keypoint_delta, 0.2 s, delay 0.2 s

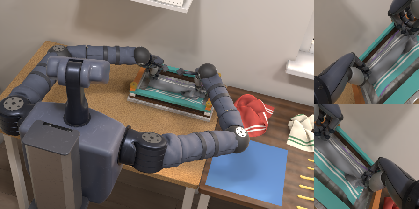R 276 1290 1480, 2 100 9, 6 -10 99, 0, tips 15 33 122, 21 45 124, 5 44 124, -13 47 122, -28 49 110. L 95 1290 1531, 3 100 9, -51 9 -86, 0, tips 14 -41 121, 21 -46 124, 2 -46 125, -13 -47 122, -28 -49 110. Base. Camera 2144, 5 69 72, 100 -8 0

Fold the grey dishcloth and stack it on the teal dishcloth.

R499510499497499489497501489t504526488i497484492m500494496r500500500l500500500 L500511498495500489495502490t505477488i498517492m503508495r500500500l500500500 B500500500
